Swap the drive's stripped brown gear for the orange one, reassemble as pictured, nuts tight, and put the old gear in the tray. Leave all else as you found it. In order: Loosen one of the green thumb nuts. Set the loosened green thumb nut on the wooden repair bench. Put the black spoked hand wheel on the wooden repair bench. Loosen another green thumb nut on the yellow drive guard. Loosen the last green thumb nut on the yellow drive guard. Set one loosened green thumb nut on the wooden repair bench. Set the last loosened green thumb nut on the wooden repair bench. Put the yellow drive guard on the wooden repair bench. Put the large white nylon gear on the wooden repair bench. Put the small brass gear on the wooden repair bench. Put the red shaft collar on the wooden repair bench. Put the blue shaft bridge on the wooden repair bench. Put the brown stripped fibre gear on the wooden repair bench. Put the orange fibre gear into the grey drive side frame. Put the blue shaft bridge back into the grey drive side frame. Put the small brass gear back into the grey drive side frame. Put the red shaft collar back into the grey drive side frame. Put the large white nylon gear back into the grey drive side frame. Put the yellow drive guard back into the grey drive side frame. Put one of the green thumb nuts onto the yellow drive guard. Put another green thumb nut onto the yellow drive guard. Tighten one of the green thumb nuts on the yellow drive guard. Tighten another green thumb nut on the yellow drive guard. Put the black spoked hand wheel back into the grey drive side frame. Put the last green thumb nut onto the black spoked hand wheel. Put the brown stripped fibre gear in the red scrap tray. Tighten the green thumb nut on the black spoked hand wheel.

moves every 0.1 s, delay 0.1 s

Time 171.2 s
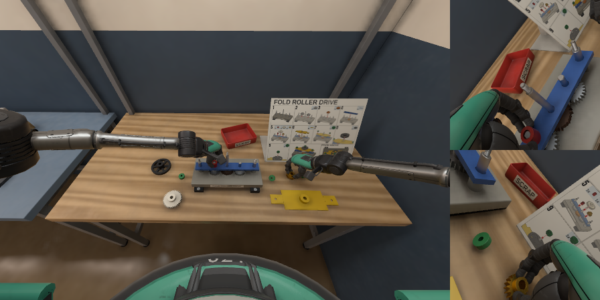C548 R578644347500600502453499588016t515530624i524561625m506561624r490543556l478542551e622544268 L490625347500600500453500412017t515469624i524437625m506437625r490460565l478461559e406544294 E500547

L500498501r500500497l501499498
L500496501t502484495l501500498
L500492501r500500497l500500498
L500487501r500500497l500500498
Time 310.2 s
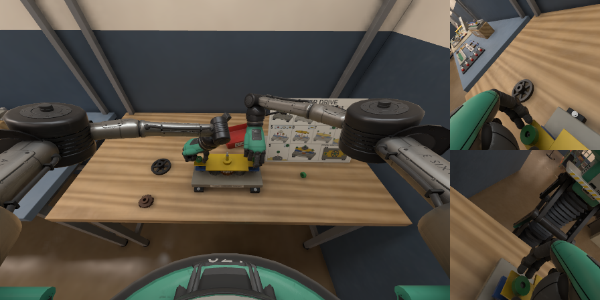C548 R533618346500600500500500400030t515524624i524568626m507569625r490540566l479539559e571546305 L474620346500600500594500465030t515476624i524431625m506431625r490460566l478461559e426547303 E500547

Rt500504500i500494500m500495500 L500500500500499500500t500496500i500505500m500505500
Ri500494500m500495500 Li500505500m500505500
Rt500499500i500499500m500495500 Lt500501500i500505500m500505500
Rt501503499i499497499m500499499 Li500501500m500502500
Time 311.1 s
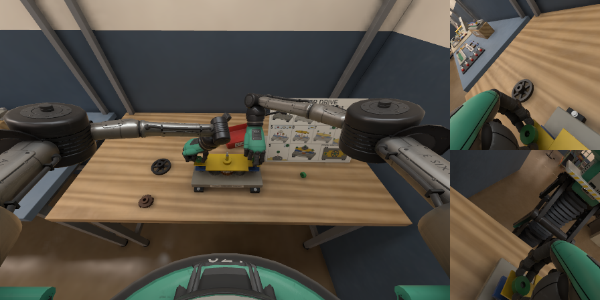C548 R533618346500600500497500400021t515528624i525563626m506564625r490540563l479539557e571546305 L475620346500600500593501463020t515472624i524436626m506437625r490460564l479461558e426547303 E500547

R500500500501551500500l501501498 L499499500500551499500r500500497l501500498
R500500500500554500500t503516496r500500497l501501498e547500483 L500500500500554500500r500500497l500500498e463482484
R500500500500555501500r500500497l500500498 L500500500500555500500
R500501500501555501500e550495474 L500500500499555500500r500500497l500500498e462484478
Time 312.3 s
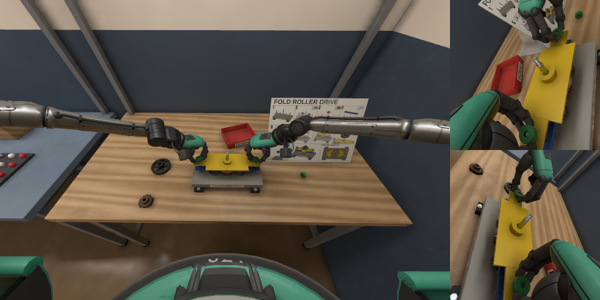C548 R533618346500600500412500547020t514528624i524562626m506563625r490542556l478541552e610536285 L475619346500600500425500434020t514471624i524436626m506436625r490459557l478459552e400524289 E500547

R501501499500520500500 L500501499499520500500
R500501499500520499500 L500501498499521500500e491532495
R500501499500525499500 L500500498499525500500e492539494
R500501499500531499500 L500500498499531500500e499539498
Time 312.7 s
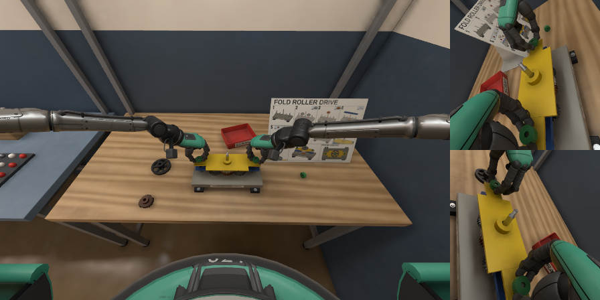C548 R533619346500600500429500571020t514528624i524562626m506564625r490543556l478542551e610531286 L475620347499600501409500459020t514471624i524436626m507437625r490458556l478458551e398531289 E500547

R501501499500535500500 L500501498499535499500t503484495r500499499
R501500499500541500500 L500500498498540499500
R500500499500549499500e484514515 L500500498499548500500
R500500499500554499500 L500500498499553500500
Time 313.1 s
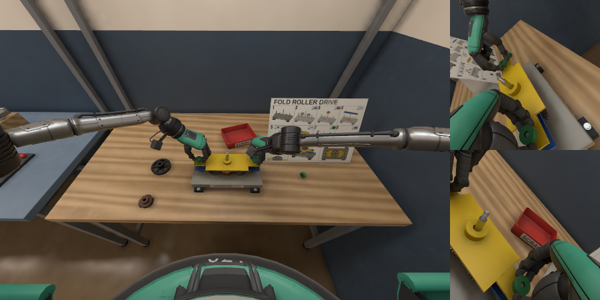C548 R533618346499600500476500597020t514528624i524563626m506564625r490543556l478542551e610536286 L475620347500600501401500511020t514471624i524437626m507437625r490457556l478458551e401543290 E500547

R500500499500555499500 L499500498499555500500t504483496e547506527
R499500499500555499500 L499500498499555500500
R499500499500556498500e458515525 L499500499500555501500t505482495i499509497m499509497
R499500499500556498500 L499500499500554501500e552497517
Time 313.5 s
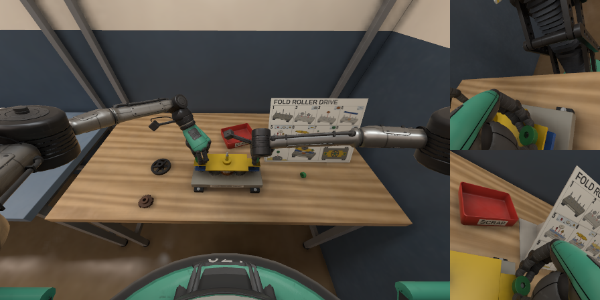C548 R533618346499600501552500586020t514528624i524562626m506563625r490543556l478542551e598542295 L475620346501600500438500579020t513473625i524438626m507438625r490457555l478458551e419547300 E500547

R499499499499555499500 L499500499500554501500
R499499498499541499500 L499499499500541501500
R499500498499520499500t506517495m500493498 L499499500500520501500
R498499498499506499500 Lm500506497
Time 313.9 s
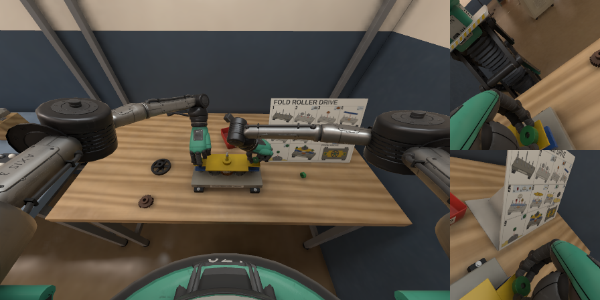C548 R533619346500600501593500536020t513528624i524562626m506563625r490543556l478542551e583549301 L475620346501600500499500600020t516473625i524438625m506439625r490457555l478458551e436546305 E500547

hold
R499500499 L499500499500500501500t502482495
R499500499499499500500t502508499i499495499m500497499 L499500499500499501500t501491498i499504499m500503499
Rt499500500i500499500m500500499 L499499499500498500500t500501500i500499500m500500501
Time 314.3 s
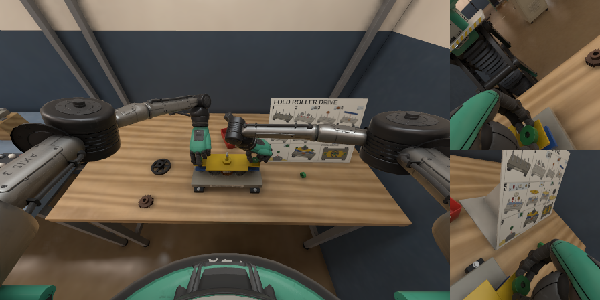C548 R533619346500600500594500534020t515528624i524563626m507564625r490543556l478542551e582550301 L475620346500600500500500600020t516473625i524438625m506439625r490457555l478458551e438546305 E500547

R499498499500497500500t499499500i500501500m500501500 L499497500500496500500m500499500
R499495499500494500500t500498500i500501500m500502500 L499495500500494500500t500501500i500498500m500498500
R499492500500490500500t500498500i499502500m500502500 L499493500501490500500t501501500i500498500m500498500
R500491500500485500500t500497500i499502500m500503500e511488498 L499491500501485500500t501503500i500496500m500497500e486493499
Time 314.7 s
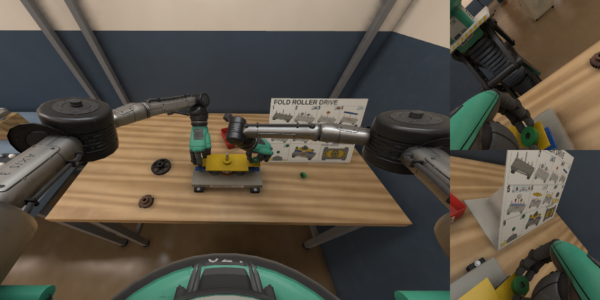C548 R533617346500600500592500540025t514526624i525565627m507567626r490543556l478542551e583549301 L475619346500600499494501600024t515475625i524436625m506437625r490457555l478458551e437546305 E500547

R500493500500472500500t500495500i499508499m500506500r500499502l500499501e520485494 L499493500500472500500t500505500i500492500m500492500r500501502l500501501e477494497
R501497500500457501500t501496500i500506499m500505500r500498506l501498505e531483488 L500497500500457500500t499503500r500502506l501502505e464498492
R501500499499447501500t501498500m500503500r500498504l501497505 L500500500500447500500i500496500r500501505l500502504
R500499499499444500500r500498507l501498505 L500499500500443500500t499499500r500501507l501502506e446498478
